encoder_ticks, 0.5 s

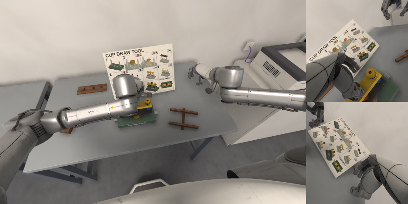R joints 27 78 -57 121 5 -37 64, 608 -348 1041, 36 -8 -93, 86 40 30, 36, tips 14 24 134, 26 76 136, 7 77 135, -11 43 72. L joints 51 28 -70 117 21 -87 73, 564 -33 1010, 1 0 -100, -96 30 -1, 55, tips 13 -18 134, 26 -89 136, 7 -89 135, -11 -43 71. Torso joints 863. Base. Camera 128 -21 1553, 59 -11 -80, -20 -98 0
2358,2939,1402,3426,2105,1632,2772,36,14,24,134,26,76,136,7,77,135,-11,43,72,2628,2365,1253,3378,2292,1060,2880,55,13,-18,134,26,-89,136,7,-89,135,-11,-43,71,863,0,0,2048

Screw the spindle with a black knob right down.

2356,2940,1403,3422,2105,1637,2772,36,14,24,134,26,77,136,7,77,135,-11,44,71,2602,2416,1263,3429,2292,1059,2868,60,12,-13,134,26,-89,136,7,-89,135,-11,-43,71,863,0,0,2049
